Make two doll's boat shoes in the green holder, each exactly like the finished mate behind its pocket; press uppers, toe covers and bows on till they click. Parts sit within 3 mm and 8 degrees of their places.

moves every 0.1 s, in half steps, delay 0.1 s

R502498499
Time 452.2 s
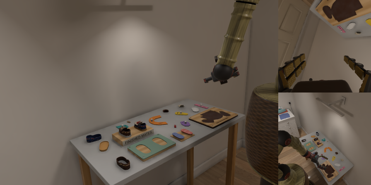C517 R610580544528532590406529519132e624461465

B500503500
B500511500
R502496499 B500523499
B500534499
B500543499
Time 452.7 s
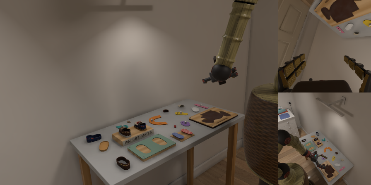C517 R606581541528533590406528519132e620461462

B499550499
B499555499
B499558499
B500557499
B500553498
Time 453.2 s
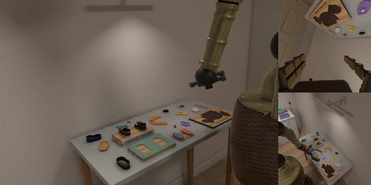C517 R584580525529532590406529519132e601461447

B500547499
B500539499
B500529499
B500517499
hold
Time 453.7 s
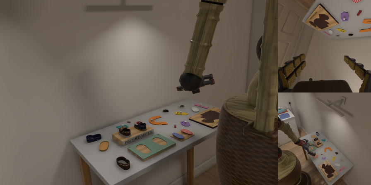C517 R568580513529532590406529520132e583461434

hold
hold
hold
hold
hold
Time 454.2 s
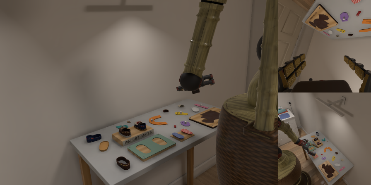C517 R568580513529532590406529520132e582461433

hold
hold
R512500503498508505460
R521502506497518512460
R531506509495532522460
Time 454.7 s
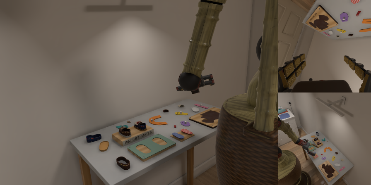C517 R569581513531534589406527523132e582461433

R539510512494542529500
R544514512493552537500
R544516512493556541500
R537514511497558544460
R529514510499560543460
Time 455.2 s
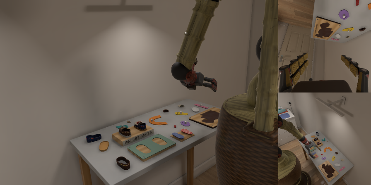C517 R578585516552550569419502559114e583459438

R520514510501560544460
R515516513501560544460
R506512517503558543500
R502510521506558544500
R495506527508558543500
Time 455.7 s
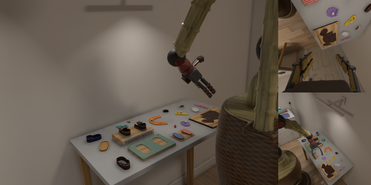C517 R582589520558571540464478591082e585457445

R493504532509560542500
R490502538511558541500
R487498546513558540500
R486492554513558540500
R488488562516558541500
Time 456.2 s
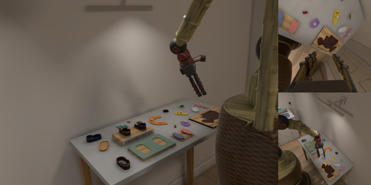C517 R579590530544588521524467591061e589456452

R491484569515558540500e515496535
R494480574517556539500e518498536
R496474582518556538500e519500535
R501474584518554536500
R505466589519554535500
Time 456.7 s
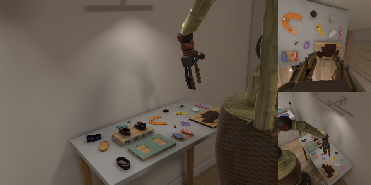C517 R576586549521596517575474561061e593455460

R512462590518552533500
R520458591518552533500
R524458591518550531500
R528458584518544527500
R528460575516538523500
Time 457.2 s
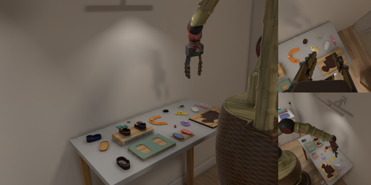C517 R580576573502597526598494517061e599455467

R527466560514532520500
R524470549512526516500
R518476533510520511500
R513482522508514507500
R507490510
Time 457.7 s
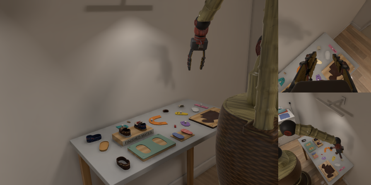C517 R586570587495593535599508493061e603456470

hold
R501496497500500500500
hold
hold
R498498496e497510504
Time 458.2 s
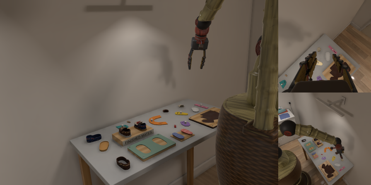C517 R587569588494593536599509491061e604456470

R498506496e497516504
R500518496e498528505
R501528497e498536505
R500540496e496546506
R498548496e497552508
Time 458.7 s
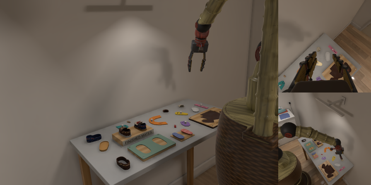C517 R587574588495593536599509491061e604460470

R498554496e498554510
R501548497e497552508
R501544497e497550508
R501538497e498548505
R500540496e496548506
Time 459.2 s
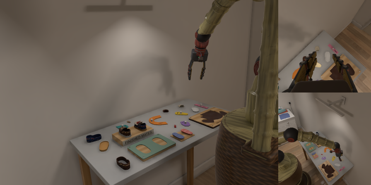C517 R587588588495593536599509491061e604472471

R499536498e498546505
R499540498e496546506
R499538498e496546506
R500536496e498544505
R500534496e497542504
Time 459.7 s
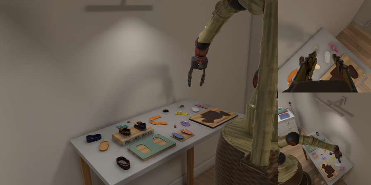C517 R587598588495593536599509491061e604483471

R500536496e498542505
R499536498e497542508
R499532498e497540508
R499530498e498538505
R500530496e498538505
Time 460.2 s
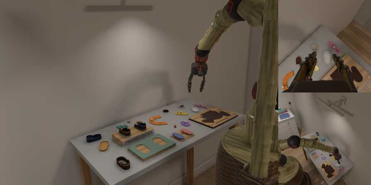C517 R586608588495593536599509491061e604493471

R501528497e498538505
R501528497e498538505
R499530498e498538505
R498532496e496538506
R499526498e498536505
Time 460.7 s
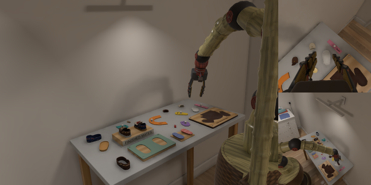C517 R587616588494593536599509491061e604502471

R501518497e498532501
Re498520501
hold
hold
hold
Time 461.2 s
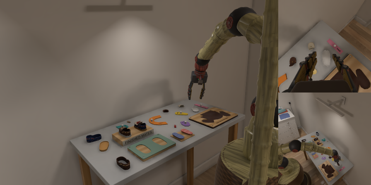C517 R587620588494593537599509491061e604507470

hold
hold
R499502498495500498500
R499508498488500497500
R499518503479500497500
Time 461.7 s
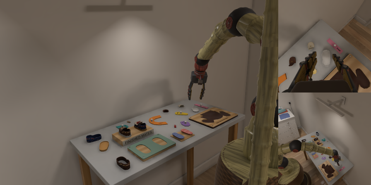C517 R587620588495594534599508491061e603508471

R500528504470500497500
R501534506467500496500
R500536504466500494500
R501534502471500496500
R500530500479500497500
